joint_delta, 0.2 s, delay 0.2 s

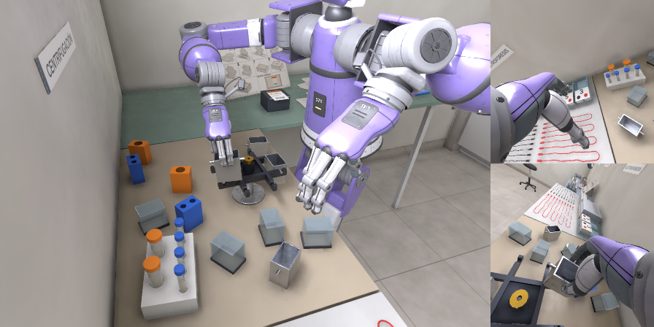R joints 94 43 -94 119 75 -48 21, 378 -7 197, -9 4 -99, 50 87 -1, 43, tips 15 17 124, 24 75 125, 6 75 125, -10 42 56. L joints 115 88 -85 118 81 -75 31, 406 369 357, 0 0 -100, -100 0 0, 96, tips 15 12 123, 21 -106 124, 4 -106 125, -13 -107 122. Torso joints 527. Base. Camera 733 610 657, -46 -68 -56, -83 56 0

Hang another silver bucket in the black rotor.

R492414507508556492430486t502522496i499489498m499489497r500500500 L500500500500500500501500 B500500500
